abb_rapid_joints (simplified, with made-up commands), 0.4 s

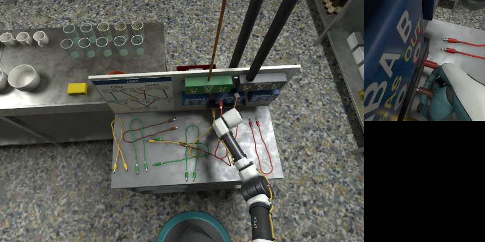R joints 19 41 64 20 -74 133, 459 -638 905, 64 3 -77, -58 -64 -50, 2, tips 17 34 106, 18 58 108, 6 45 63, -10 43 56, -22 42 51. Torso joints 444. Base. Camera 276 -160 2003, 26 -24 -93, -69 -72 -1
MoveAbsJ [19.4,41.3,63.9,20.1,-74.2,132.8], v10, fine, tool0;
g_MoveTo 2.1;
Set_thumb [17.4,34.3,105.8];
Set_index [18.2,58.1,108.4];
Set_middle [6.1,44.7,62.7];
Set_ring [-10.4,43.0,55.9];
Set_little [-22.2,41.6,51.0];
Set_torso [444.3];
Set_base [0.0,0.0,0.0];

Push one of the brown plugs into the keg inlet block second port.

MoveAbsJ [27.6,39.3,54.0,17.0,-72.8,129.5], v100, fine, tool0;
g_MoveTo 0.0;
Set_thumb [20.7,55.6,92.1];
Set_index [23.6,35.6,92.8];
Set_middle [6.1,44.8,62.7];
Set_ring [-10.5,43.1,55.5];
Set_little [-21.5,40.8,51.8];
Set_base [-0.1,0.1,0.0];
